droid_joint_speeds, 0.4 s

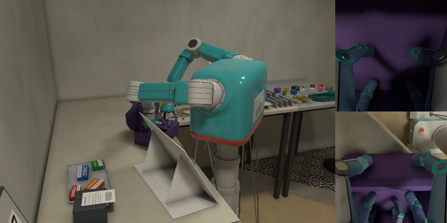R joints 101 41 -124 105 -77 34 117, 418 -148 876, 0 16 -99, -68 72 12, 71, tips 0 -43 123, 46 0 123, 0 41 123, -42 0 123. L joints 85 13 -99 72 91 -63 30, 444 -7 835, 1 -1 -100, -70 72 -1, 66, tips 0 40 123, 39 0 123, 0 -40 124, -41 0 123. Torso joints 488. Base. Camera -364 1275 1538, 45 -83 -34, -88 -47 -1

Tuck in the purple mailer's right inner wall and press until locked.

[0.02, -0.27, -0.10, -0.15, -0.06, 0.17, 0.19, 0.56, 0.000, 0.019, -0.002, -0.027, 0.000, -0.002, 0.000, -0.020, -0.005, 0.019, 0.000, -0.005, 0.00, 0.00, 0.00, 0.00, 0.00, 0.00, 0.00, 0.49, 0.000, 0.000, 0.000, 0.000, 0.000, 0.000, 0.000, 0.003, -0.001, 0.000, 0.000, 0.000, 0.000, 0.000, 0.000, 0.000]
